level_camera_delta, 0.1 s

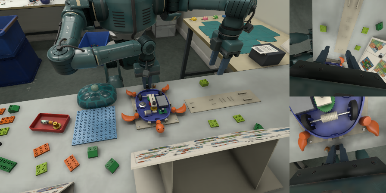R 4 498 575, 1 100 0, -98 1 -19, 13. L 269 347 504, 0 100 1, 18 1 -98, 53. Base. Camera 1316, -1 71 71, 100 2 0

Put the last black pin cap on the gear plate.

R500475499500500500487 B500500500
